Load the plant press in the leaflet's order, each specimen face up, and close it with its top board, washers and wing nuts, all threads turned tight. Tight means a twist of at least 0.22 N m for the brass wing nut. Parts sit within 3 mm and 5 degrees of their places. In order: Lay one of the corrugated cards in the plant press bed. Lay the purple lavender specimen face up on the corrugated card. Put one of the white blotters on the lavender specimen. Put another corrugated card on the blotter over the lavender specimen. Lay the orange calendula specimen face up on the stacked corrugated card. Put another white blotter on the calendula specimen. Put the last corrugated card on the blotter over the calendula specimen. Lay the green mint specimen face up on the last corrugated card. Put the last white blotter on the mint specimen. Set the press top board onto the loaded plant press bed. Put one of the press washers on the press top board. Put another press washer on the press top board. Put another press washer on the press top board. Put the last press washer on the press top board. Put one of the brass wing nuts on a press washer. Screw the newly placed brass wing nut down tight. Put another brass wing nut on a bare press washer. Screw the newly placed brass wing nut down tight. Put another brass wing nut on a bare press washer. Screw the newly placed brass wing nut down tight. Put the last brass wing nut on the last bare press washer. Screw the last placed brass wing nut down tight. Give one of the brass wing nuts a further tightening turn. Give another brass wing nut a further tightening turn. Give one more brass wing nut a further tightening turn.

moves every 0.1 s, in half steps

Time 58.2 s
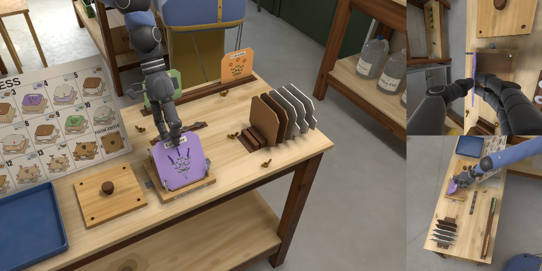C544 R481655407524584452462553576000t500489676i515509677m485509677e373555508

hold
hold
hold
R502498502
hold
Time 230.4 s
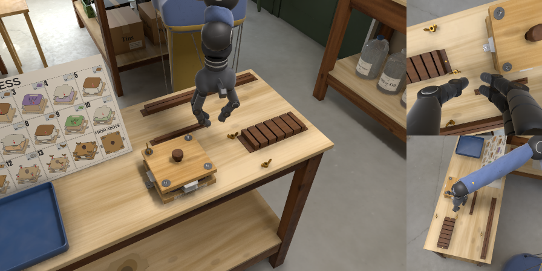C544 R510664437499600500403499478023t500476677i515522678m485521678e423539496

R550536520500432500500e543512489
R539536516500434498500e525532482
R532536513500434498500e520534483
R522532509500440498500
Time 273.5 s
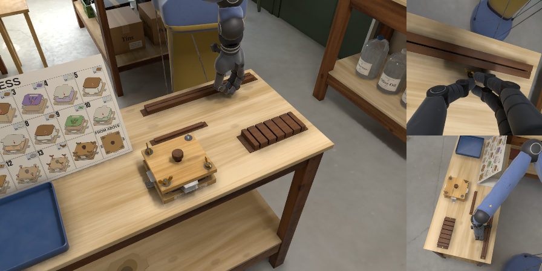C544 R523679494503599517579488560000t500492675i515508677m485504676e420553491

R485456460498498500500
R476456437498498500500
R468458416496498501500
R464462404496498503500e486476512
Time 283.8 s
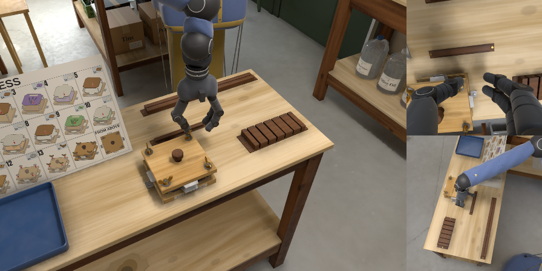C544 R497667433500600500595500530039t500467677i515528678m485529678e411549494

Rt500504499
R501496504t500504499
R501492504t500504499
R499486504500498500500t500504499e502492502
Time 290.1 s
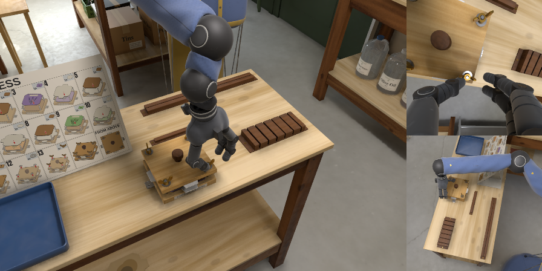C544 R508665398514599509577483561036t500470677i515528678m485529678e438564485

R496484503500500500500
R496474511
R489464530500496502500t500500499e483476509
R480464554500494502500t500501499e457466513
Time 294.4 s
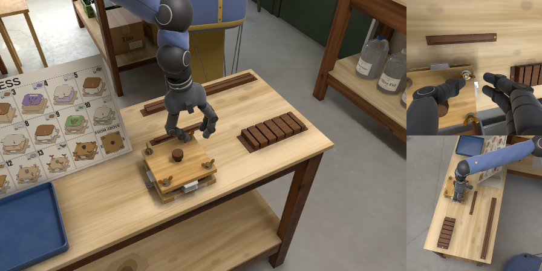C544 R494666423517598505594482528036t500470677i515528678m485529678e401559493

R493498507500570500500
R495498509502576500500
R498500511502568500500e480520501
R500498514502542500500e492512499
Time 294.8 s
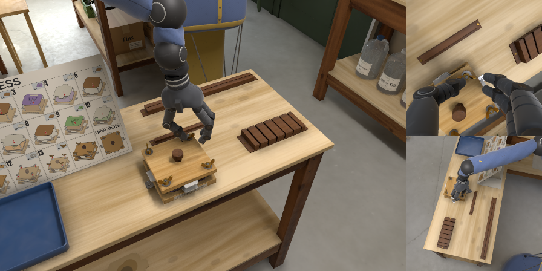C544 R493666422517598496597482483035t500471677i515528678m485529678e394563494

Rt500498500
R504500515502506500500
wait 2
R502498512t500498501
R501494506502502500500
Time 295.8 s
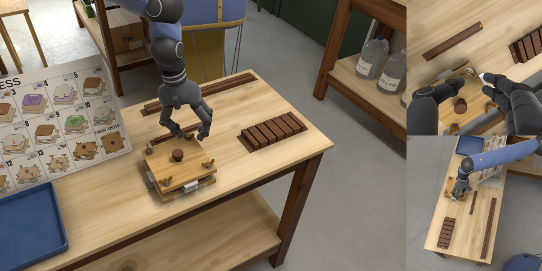C544 R491662421518598498598482494038t500468677i515528678m485529678e394562495

R470484489500436500500t500501499e518476501
R466492489500420502500e533466501
R462494490500412502500t500502500e541458502
R462496492500412500500e548460498
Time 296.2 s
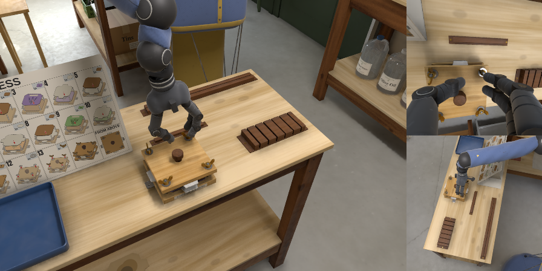C544 R483661419516598508586482548036t500470676i515528678m485529678e399555496

R462496492500414500500
R460498492500412502500
R460496492500410502500
R460496492498408502500
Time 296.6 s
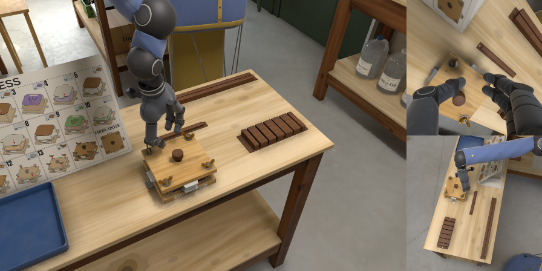C544 R474661417508598516540482590035t500470677i515528678m485529678e409547496

R465496494498418502500
R469496497498426502500e546490495
R479496497500446502500e529508491
R486498498500466502500e517512491
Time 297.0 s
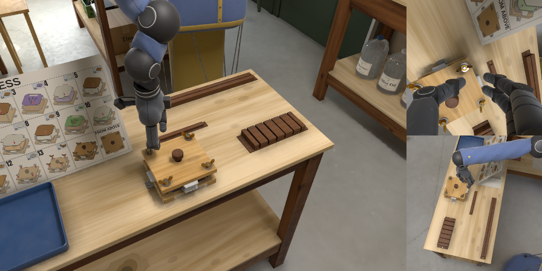C544 R468661415500598518495482598035t500470677i515528678m485529678e416543496

R494498501500484502500
hold
R503496504
R503496504498500500500
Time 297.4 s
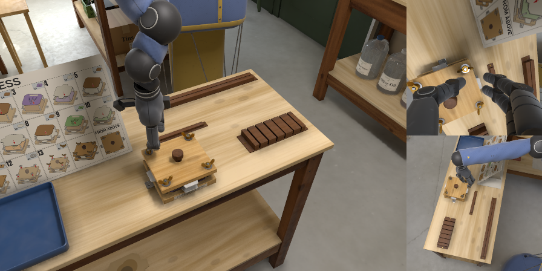C544 R467661415498598518491482598035t500470677i515528678m485529678e417543495

hold
hold
hold
R500500502
R500504502
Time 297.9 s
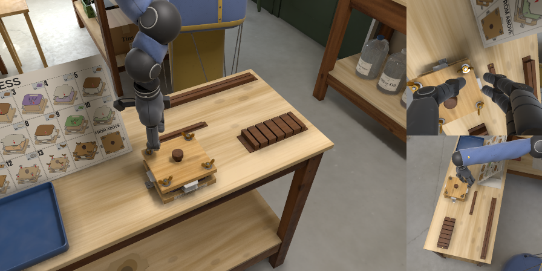C544 R467662415498599517491483598035t500470677i515528678m485529678e417543496

R499508504
R499510504
R499510504
R501508504
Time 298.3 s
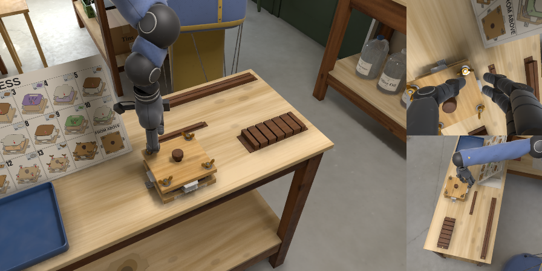C544 R467664416499598517491483598035t500470677i515528678m485529678e416544495

R503508504
R502508502
R498506500
R492500499
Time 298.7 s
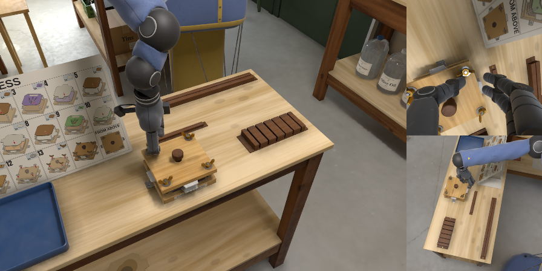C544 R467666415498598517491483598035t500470677i515528678m485529678e416546495

R490498500
R490496500
R489496498500514500500
R489496494500530500500t500499500
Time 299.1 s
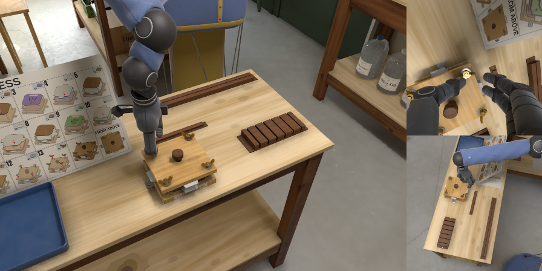C544 R466666415500598518496482598035t500471677i515528678m485529678e415546495

R487498494500542500500
R485498496500546502500t500498500
R486496498500552502500
R486496500500558502500t500497500
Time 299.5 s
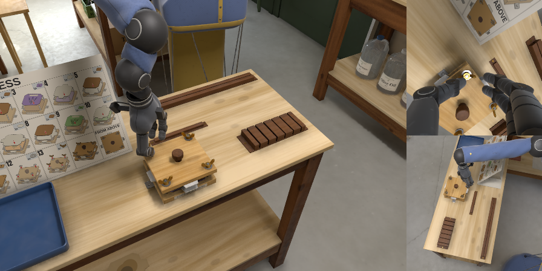C544 R466666413505598517526482595035t500471676i515528678m485529678e409550494

R486498502500566502500
R485498504500572502500e450532504
R485498506500556502500
R483498509
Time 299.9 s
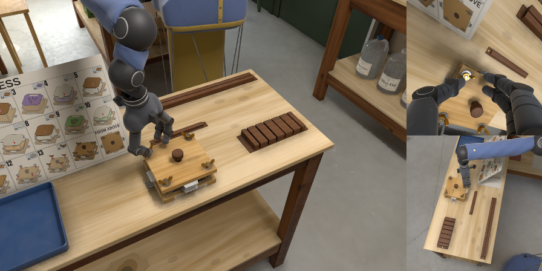C544 R466666412512598514559482579036t500470676i515528678m485529678e401555495

Rt500498501
hold
R482498511
R483498509t500499500
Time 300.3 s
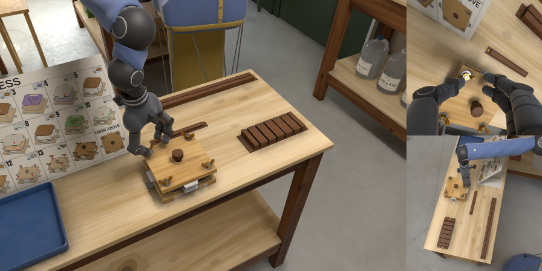C544 R466666412512598514558482579036t500469677i515528678m485529678e400555495

R488498504500506502500
R494490499
R499480494
R507468483500516502500
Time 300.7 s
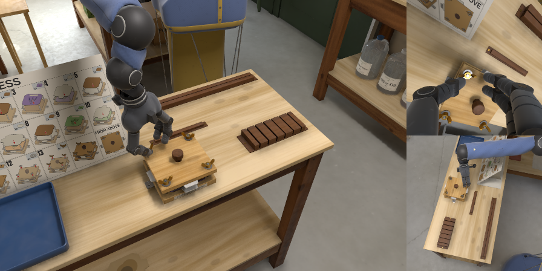C544 R466664411512598514560482578036t500470677i515528678m485529678e401555495

R516460471500528502500
R531464451500542502500
R540476431500550502500t500501500
R545488416500554502500
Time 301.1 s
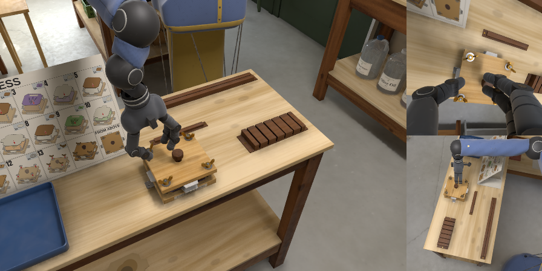C544 R472658399515598511580481556037t500469677i515528678m485529678e410557492

R548496409498554502500e612544464
R545504416498554502500e611540472
R539510429498552502500e600538480
R525510452498542500500
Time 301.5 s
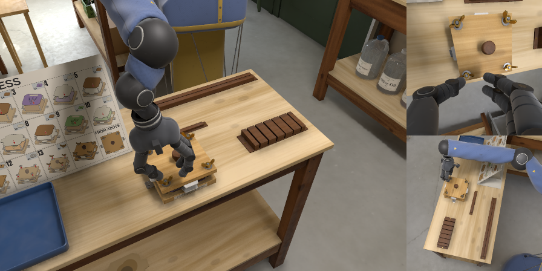C544 R480660382517598505596482523036t500470677i515528678m485529678e432564486

R515508469496530501500
R506504487496518501500
hold
hold
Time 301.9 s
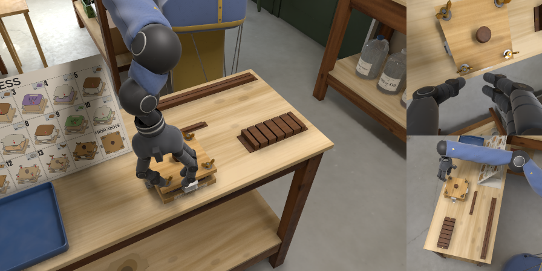C544 R482661378518598502598482512036t500470677i515528678m485529678e435567484

hold
hold
hold
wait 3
R499496506
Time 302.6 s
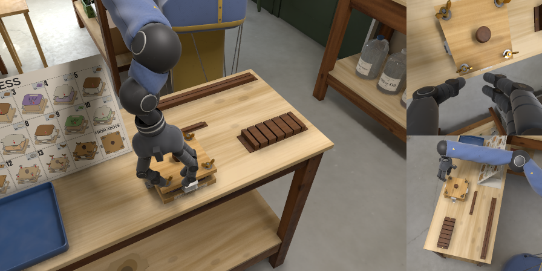C544 R482661378518598502598482513036t500470677i515528678m485529678e435567485

hold
hold
hold
R503500504
R501504506
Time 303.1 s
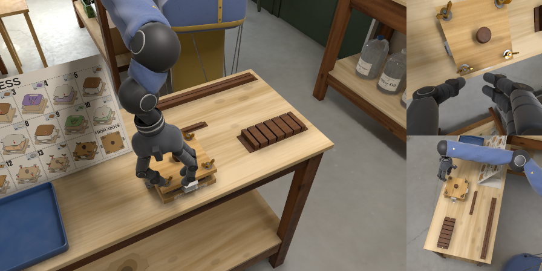C544 R482661378518598502598482513036t500470677i515528678m485529678e434567485

R501508506
R499508506
R499508504
R499508504
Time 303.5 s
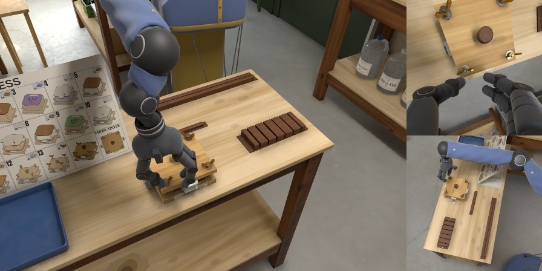C544 R481663379517598502598482513036t500470677i515528678m485529678e433568484

R501510504
R503510506
R501508506
R498502511500498500500
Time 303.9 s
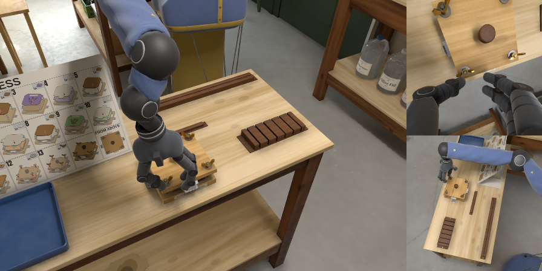C544 R481666379518598502598482513036t500470677i515528678m485529678e432569484

R496498515
R496496515500502500500
R494496511500516500500
R492496511500532502500
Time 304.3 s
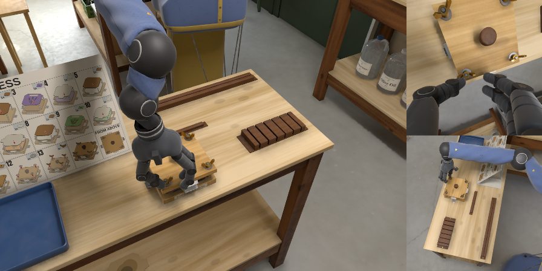C544 R480666380518598501598482510036t500470677i515528678m485529678e428568485

R492498511500540502500
R492498511502542500500
R494496513502544500500
R496496515500546500500t500498500
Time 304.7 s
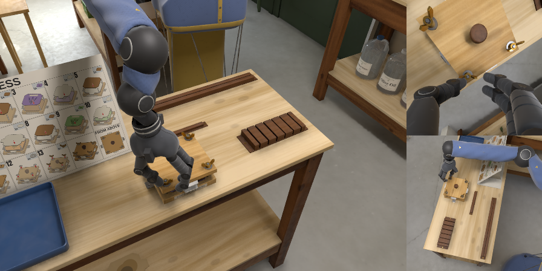C544 R479666380517598497597483482033t500473676i515528678m485529678e420570485

R501496516500552500500t500496500e472510502
R501496516502562500500e482500503
R503494516502568500500t500494501e488502502
R504494515502564500500e492512499
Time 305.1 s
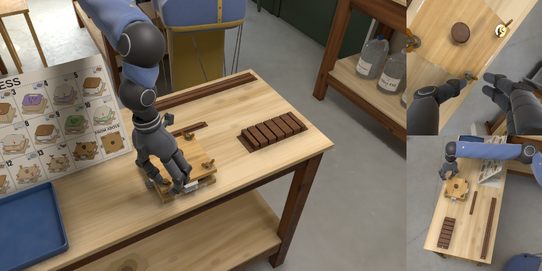C544 R477666380515598490582482446033t500473675i515528678m485529678e413569487

R506494515502542500500t500493502
hold
Rt500492502
Rt500491502
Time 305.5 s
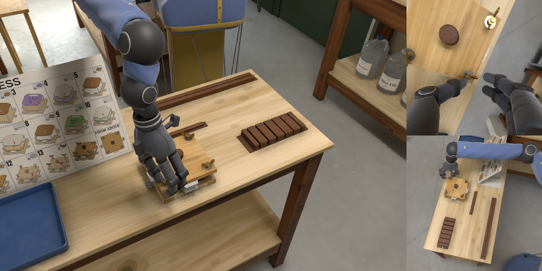C544 R476666380513598487572482433033t500473676i515528678m485529678e412570487

R511496518502504500500t500491502
R511496517t500485501i500505500m500505500
R508496513t500474500i500514500m500513500
R504492510502502500500t500462499i500521500m500521500
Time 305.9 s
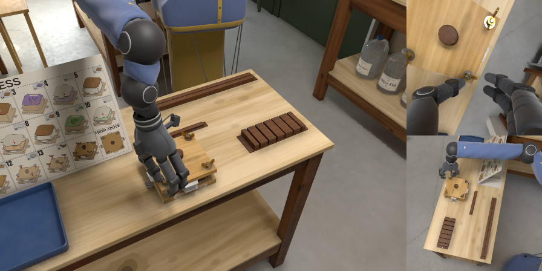C544 R477666379513598487572482433038t500470676i515531678m485531678e412570487

R499486508t500463498
R492474499500502500500t500490499
R495462505500500500500t500508501
R500446522t500513501e500460510
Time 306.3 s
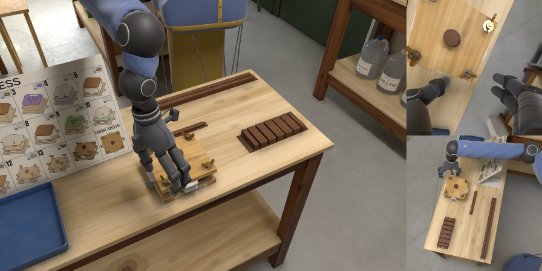C544 R476661381513598488572482433088t500439676i515550678m485550678e412568488

R505430544e487442518
R509420559t500504500e476436526
R511418567e478434528
R513420569e480438529
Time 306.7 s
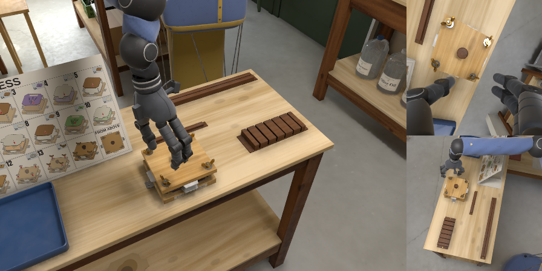C544 R477647391513598487572482433080t500448676i515550678m485550678e405553494

R512426563
R510440551
R506458538e496476511
R506474523e503480508
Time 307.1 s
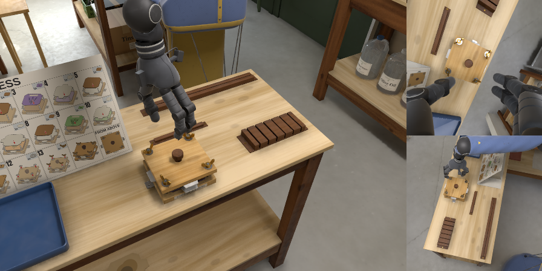C544 R479634401513598487572482433080t500448676i515550678m485550678e400545500

R504486514
hold
hold
hold
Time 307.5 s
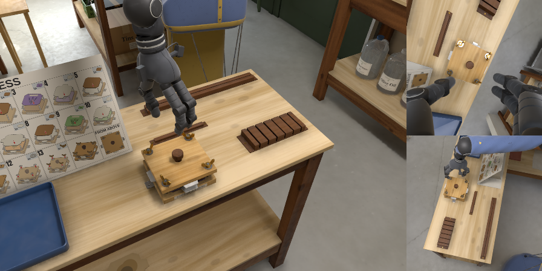C544 R480633403513598487572482433080t500448676i515550678m485550678e400543500

hold
R502496502
hold
hold
